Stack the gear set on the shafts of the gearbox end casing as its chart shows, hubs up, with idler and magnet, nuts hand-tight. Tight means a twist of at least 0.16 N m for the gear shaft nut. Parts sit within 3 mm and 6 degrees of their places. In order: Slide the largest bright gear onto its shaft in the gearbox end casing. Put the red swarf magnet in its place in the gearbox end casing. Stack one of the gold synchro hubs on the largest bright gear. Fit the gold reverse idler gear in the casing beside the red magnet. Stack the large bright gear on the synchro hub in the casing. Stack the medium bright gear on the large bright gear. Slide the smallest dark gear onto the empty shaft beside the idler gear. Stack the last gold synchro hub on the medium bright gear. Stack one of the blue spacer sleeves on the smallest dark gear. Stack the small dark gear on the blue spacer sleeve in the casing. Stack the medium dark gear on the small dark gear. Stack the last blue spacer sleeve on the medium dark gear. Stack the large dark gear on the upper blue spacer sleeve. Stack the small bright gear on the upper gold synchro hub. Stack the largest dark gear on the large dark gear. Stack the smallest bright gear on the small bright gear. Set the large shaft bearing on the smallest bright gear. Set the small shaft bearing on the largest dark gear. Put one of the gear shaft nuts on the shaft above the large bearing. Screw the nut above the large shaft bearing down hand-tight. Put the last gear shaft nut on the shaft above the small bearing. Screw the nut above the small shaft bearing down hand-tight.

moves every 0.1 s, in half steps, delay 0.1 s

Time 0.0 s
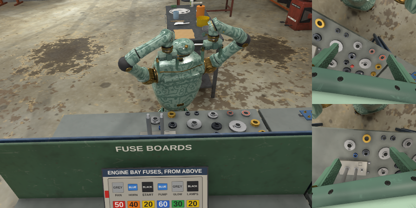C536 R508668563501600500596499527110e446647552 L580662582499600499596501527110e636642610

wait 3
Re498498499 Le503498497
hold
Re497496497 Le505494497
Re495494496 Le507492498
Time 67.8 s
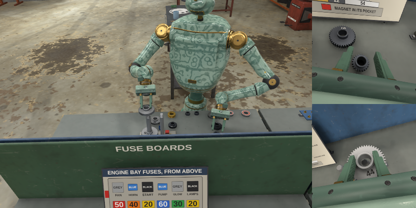C536 R474687493499557418400500501039e453682601 L581740497475557422405500531051e661679536

R509532486 L502532501
R504536498e514516509 L502526501e490506497
R502542504e514518514 L500514503
R502548504e511516515
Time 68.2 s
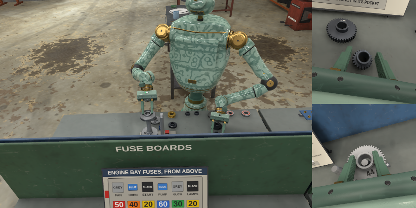C536 R475695490499557418400500501039e456684601 L581747497475557422405500531053e659681536

R500570503e514518517 L500500503
R500582500e519522518
R500586500e523522513
R500574500
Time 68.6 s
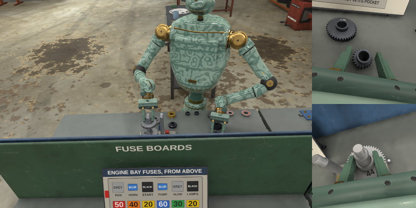C536 R475711490499557418400500501038e459688604 L581747498475557422405500531053e658681536

R500556500
R500538500
R499516502
R499504502
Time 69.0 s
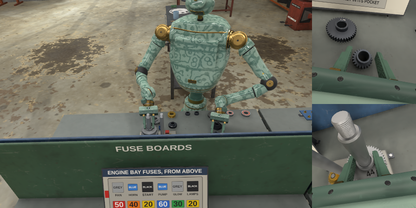C536 R475722490499557418400500501039e462691606 L581747498475557422405500531053e658681536

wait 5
L498498499
hold
hold
hold
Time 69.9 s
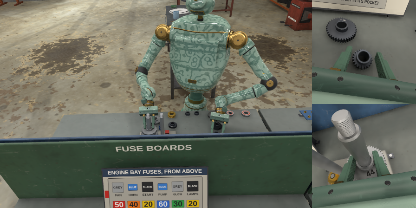C536 R475722490499557418400500501039e463691606 L581747497475557422405500531053e658681536

R500506500501500498538 L500500500500500500460
L500500500500500500460
L500500500500500500465
hold
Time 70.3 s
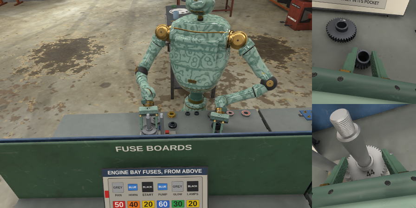C536 R475722490499557418400500501077e463691606 L581747497475557422405500531031e658681536

R501496514 L500484500
R501486537 L500456500
R504480558 L487430500500504500500
R515486577501498498500e487502567 L466412498500512500500
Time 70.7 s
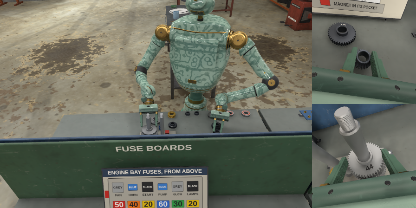C536 R476720497499557418400500501077e460691612 L580738497474557422405500532031e661678535

R530500584500494500500e493504575 L441412496500518500500
R545520581500488500500e502504574 L421424492499524502500
R553532580500486500500 L410432490499528502500
R558536581500486500500 L405434492500530500500
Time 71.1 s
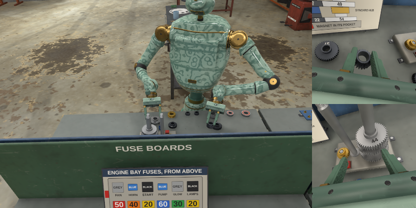C536 R483722513504557418400500495077e460692625 L567723496463557427411500545031e658676530

R559538582500486500500 L407434493500530500500
R559536580500486500500 L409434495499530502500
R558536581500486500500e519498565 L410434493499530502500
R558536581500488500500 L410434493499530502500
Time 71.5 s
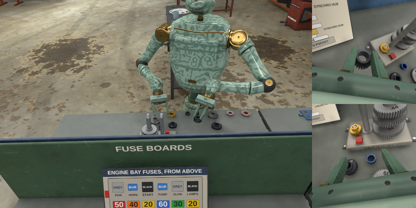C536 R497730531513557419401500484077e461691640 L546709494448558437423500564031e647673520

R556534577500488500500 L409434495500530500500
R551532570500488500500 L409436495500530500500
R543526561500490500500 L405438492499530502500
R531518544500492500500 L403442492499530502500
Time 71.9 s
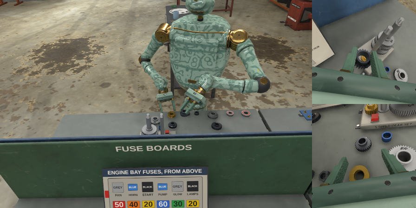C536 R508738548521557421403500475077e466690653 L525695492435558451440500580031e634666510

R520512527500494500500 L404452494500530500500
R510506510 L410466493502528501500
R503502503 L420478494500524503500
L441492496499516502500
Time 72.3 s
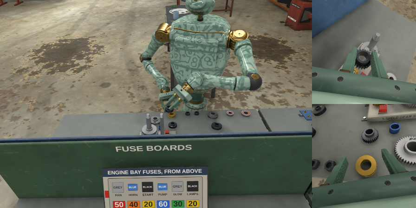C536 R512740553523557421404500471077e468689657 L502686491425557468461500592031e615656503

L466500498500510500500
L488502498
hold
hold
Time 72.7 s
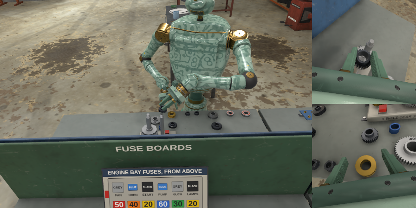C536 R512740553523557421404500471077e468689657 L497686490423557472465500594031e611654502

hold
hold
L502500501
hold
L502500501
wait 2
R502520501 L491516498
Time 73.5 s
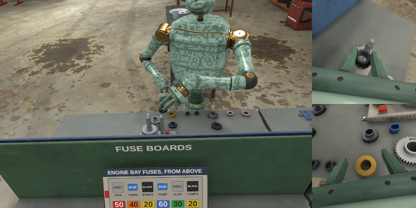C536 R512740553523557421404500471077e468689657 L498686490423558471465500594031e612654502

R504540501 L484532494
R504542501 L487540497
R503534500 L496544499
R503520500 L502552501
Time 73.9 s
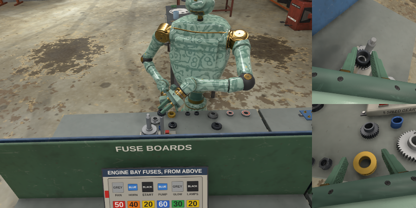C536 R513747553523557421404500472077e471691657 L495692489423558472465500594031e609657504

L502560501
L500580500
L501596498
R499500502 L500602500
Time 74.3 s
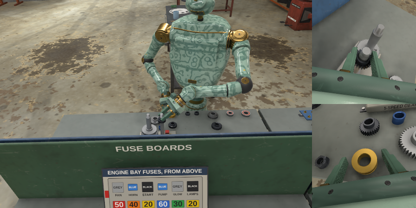C536 R513749553523557421404500471077e472692656 L495707490423558472465500594031e608665507

Re506500505 L500602500499500502500
L500596500
L501586498
L501566498500498500500
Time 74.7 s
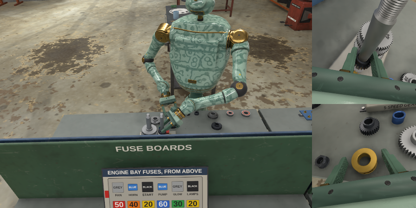C536 R513749553523557422404500471077e473692657 L495729490423557472466500594031e605675514

L501544498
L501522498
hold
L500500500
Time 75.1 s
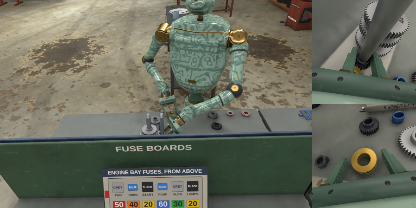C536 R513749553523557421404500471077e473692657 L495740490423557471465500594031e602680519

hold
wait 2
R500500500500500500460 L500500500500500500521
R500500500500500500460
R500498500500500500460 L500500500
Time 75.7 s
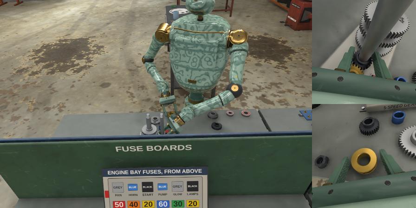C536 R513749553523557421404500471056e473692657 L495740489423557471465500594052e602680519

R500498500500500500490
R500484500498500499490 L513492506
R502460501498500499490 L534480512
R495436496 L558476514500496500500
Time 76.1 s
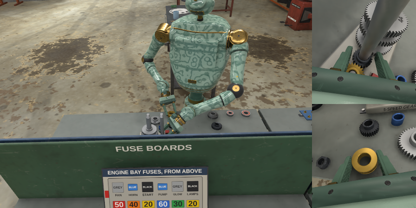C536 R513745553524557421404500471055e471691657 L498738491423557471465500594052e607680518

R483416486500502500500 L579476511500490500500e589518511
R469412472500504500500 L594482502500482500500
R456422459500506500500 L602492493500474500500
R448428450498506499500e458486460 L608498485500468500500
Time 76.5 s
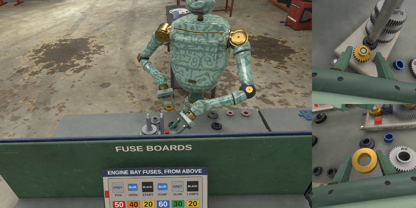C536 R508730548522558421404500474055e464687655 L515734492427557464456500590052e622683520

R445428444498506499500e459486456 L611498482500466500500
R449432442500506500500e462488448 L609498484500466500500
R454432439499506502500 L609500484500466500500
R457432433499506502500 L614500485499466502500
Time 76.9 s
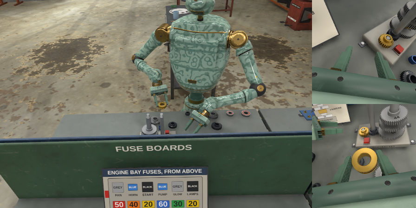C536 R496714536518558420402501479055e454684645 L540734489438558447435500576052e641686529

R462436430500506500500 L612500483499466502500
R464436427498506499500 L614500485500464500500
R467438426497506500500e493498427 L612500486500466500500
R467442424499508502500e499498422 L614500485500466500500
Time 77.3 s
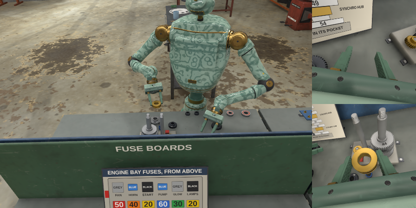C536 R487701520514557419401500483055e448682629 L564733486453557433418500557052e656685539

R465446420500508500500e499492419 L615500486500464500500
R464454421500506500500e501490423 L615500486500464500500
R464468427500506500500 L614502487498466499500
R468482438 L615504489500466497500
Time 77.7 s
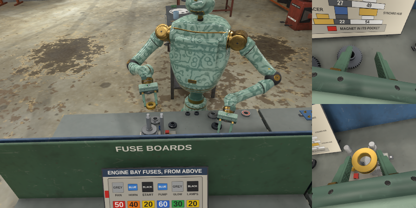C536 R479690502510558419401500488055e448680612 L589733483472557423406499534052e668679546

R474494456497504500500 L617504487501464498500
R482500475 L615508489500464500500
R492502491 L616510492498464499500
L616512492498464499500
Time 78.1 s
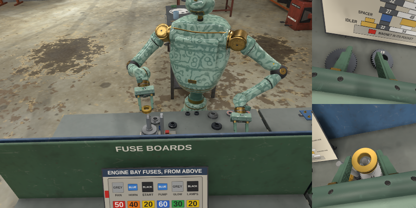C536 R474689493508557418400500491055e449679603 L614734480492557418400500509052e677671551

L616516492500466500500
L613518492501466498500
L602516493501468498500
L583514496500474500500
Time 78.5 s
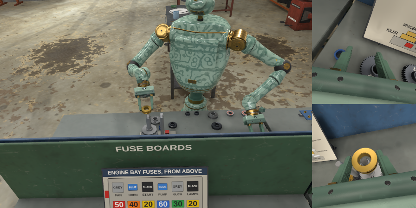C536 R474689493508557418400500491055e449679603 L638737478512557419401500484052e682665553

L562512497500480500500
L538508498501488498500
L517504501501494498500
L504500501
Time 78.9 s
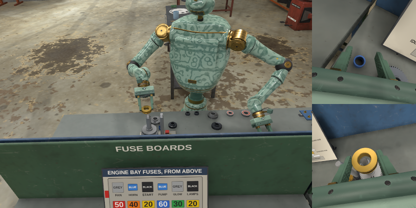C536 R474689493508557418400500491055e449679604 L650740477522558421404500473052e683663554

hold
hold
hold
R506512489 L502518501
R510528482 L502538501
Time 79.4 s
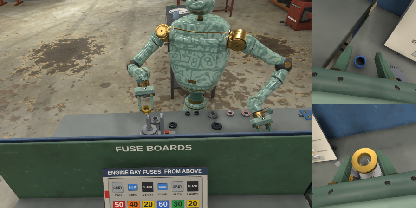C536 R474689493508557418400500491055e449679604 L650740477523558422404500472052e683663554

R507538488 L502542501
R504542498500500500500 L500532503
R500552503e518520510 L500518503
R500562503e521524512
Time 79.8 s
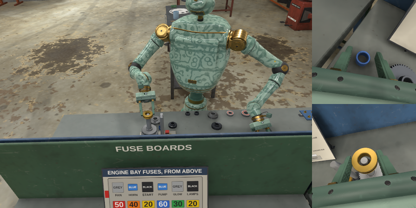C536 R475698490508557418400500491055e452682603 L651748477523558422404500472052e680669556

R500572500e521522512
R500574500e521522509
R499562502500502500500
R499544502
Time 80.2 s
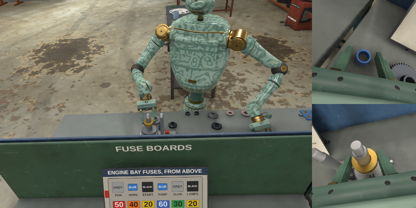C536 R476713490508557418400500491055e457687605 L651749478523558422404500472052e680670556

R499522502
hold
hold
R500502500502500501512 L499500502498500499460
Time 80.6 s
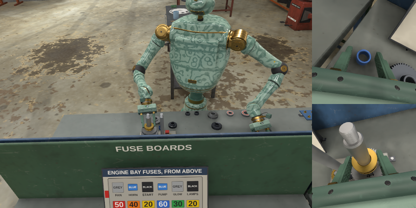C536 R476719491507557418400500491055e458688606 L651749478523558422404500472052e680670556

L499500502498500499460
L500498500500500500460
hold
R499494514 L500484500
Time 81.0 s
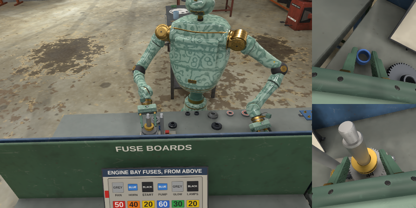C536 R475719490507557418400500491067e458688606 L651748478523557421404500472030e680670556

R495484540 L500458500
R500476562500498500500 L486436501500504500500
R513474575498492499500 L459422503500512500500
R540478574498484499500e477488559 L432428504500518500500
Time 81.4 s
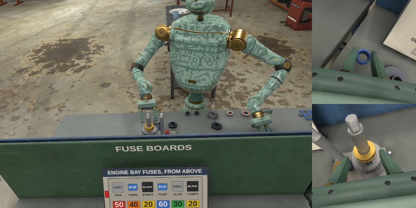C536 R477715503509557418401500489067e453686617 L646736478520557421403500476030e684661553

R573484565500474500500e487490541 L408444505500526500500
R595492557500466500500e490490525 L397458503497530500500
R602500555500462500500e492492516 L394460503499530502500
R599510556500462500500e492492509 L390460505500532500500
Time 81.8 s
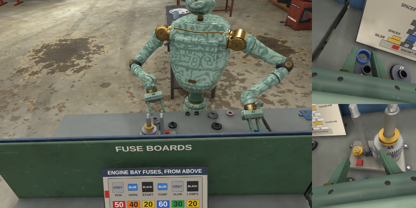C536 R495713516528557423406500466067e451684624 L625725479503557418400500496030e682662551

R590518548500466500500e483484496 L391458506500532500500
R574524540501470498500e477476487 L391458506499532502500
R554526532501476498500e481478485 L391460506499532502500
R530520520500486500500e487486487 L391460506499532502500
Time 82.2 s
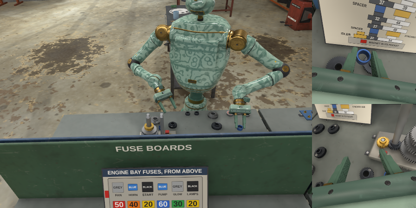C536 R510717524542557430414500448067e448682623 L604718480487557419401501517030e678667548

R514510509 L391460509499532502500
L391458509499532502500
L393458508502530501500
L391458509502532501500
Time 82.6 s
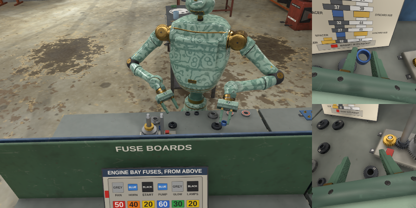C536 R513719526545557432417500445067e447681621 L581709482469557424408501539030e669675542

L390458511499532502500
L393460510499532502500
L393460510500532500500
L393460510500532500500e425512456
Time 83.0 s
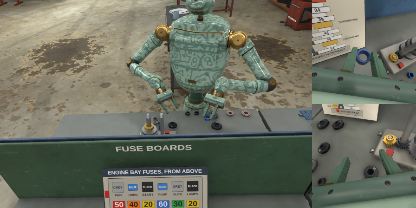C536 R513719526545557432417500445067e447681621 L557701484452557434419501559030e655680532

L392460512500532500500e421506458
R499498502 L393464513500530503500
L393468513500530503500
L390472514500532500500
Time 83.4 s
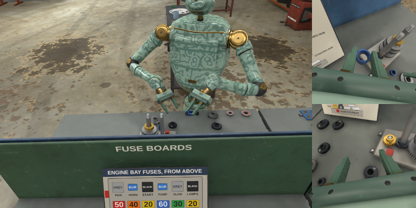C536 R513719526545557432417500445067e447680621 L533693486438557447435500576030e638682523

L389478512500532500500
L392484512499530502500e419484475
L400492511500528503500e423484483
L419498511502524501500e438484488
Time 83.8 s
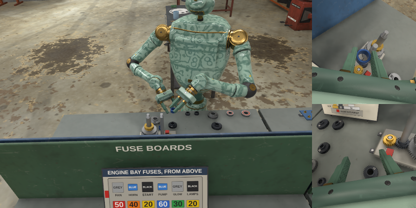C536 R513719526545557432417500445067e447680621 L509689489427557462454501589030e620678515

L438500509500518500500
L462500505499510502500
hold
L498500499
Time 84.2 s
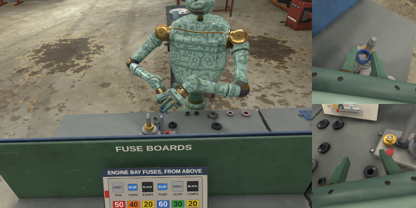C536 R513719526545557432417500445067e447680621 L497689490423557471465501594030e609675513

hold
hold
R500522500500500500485e498500496 L492514501
R500548500e500500490 L486530501
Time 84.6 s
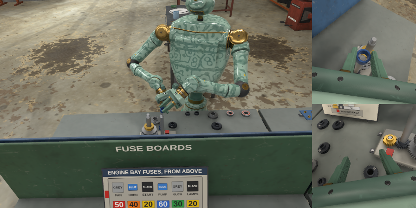C536 R513720526545557432417500445067e447680621 L497690490423557471465501594030e609675513

R500570500e504502485 L490538500
R500582500e508504481 L498540499
R500580500e509508479 L502546501
R502572501e512510482 L500552500
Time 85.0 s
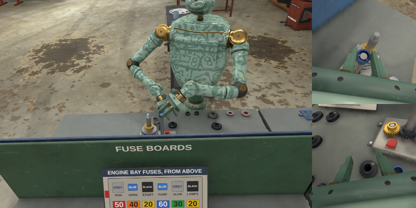C536 R513736526545557432417500445052e448681618 L495699490423557471465501594030e608678516

R499554502e511510486 L500568500
R499536502 L500582500
R500520500500500500500 L498592499
R500506500 L501590498
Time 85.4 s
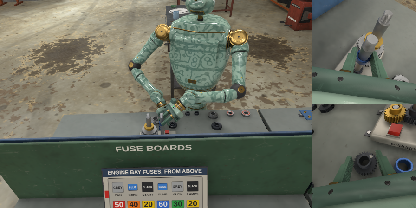C536 R513747526546557432417500445052e451683615 L495718490423557471465500594031e608684521

L501586498
L500574500e487508510
L501554498e487500503
L500536497e490498500
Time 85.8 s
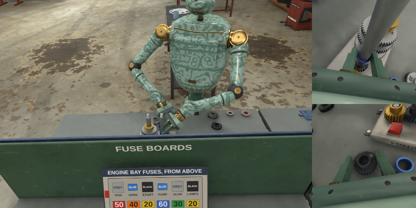C536 R513747526545557432417500445052e451684615 L495733490423557471465501594030e606686524

L500518500e494498498
hold
L500502500
hold
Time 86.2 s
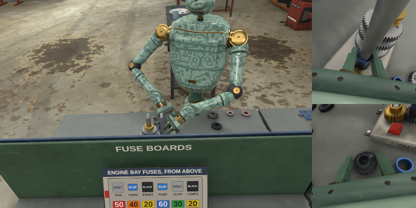C536 R513747526545557432417500445052e451684615 L495736490423557471465501594030e605685524

R502500501500500500460 L500502500501500498522
R500500500500500500460
R500498500500500500460
hold
R500494500 L504496501
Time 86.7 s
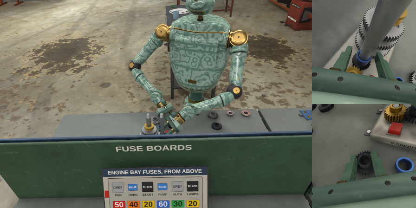C536 R513747526545557432417500445031e451684615 L495737490423558471465500594052e604685523

R500472500 L521488507
R500444500500502500500 L541480516
R497418495500510500500 L563478524500498500500
R495402488500522500500 L576480527500494500500
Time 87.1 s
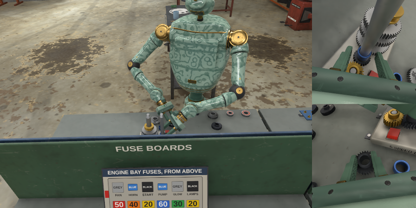C536 R512741526545557431416500445031e448681616 L500734491424558471465500594052e610686523

R488398480500538500500 L585492529500490500500
R483398473498550499500e540542515 L592504529499486502500e587528551
R480398468498556499500e556552495 L594510528499484502500e584524559
R477398468501560498500e572556469 L595512529500484500500e583516560
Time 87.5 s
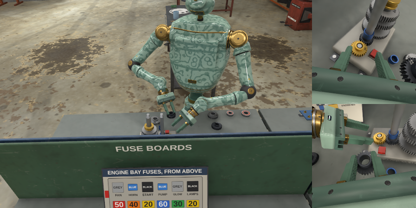C536 R510720522525558422405500469031e451684619 L518732498426557466459500591052e629691530

R475400464500564500500 L597512530500484500500e581508562
R473406457500568500500 L595512529500484500500e579502562
R468414445500572500500 L596512528500484500500
R462426435500574500500 L598512529500484500500
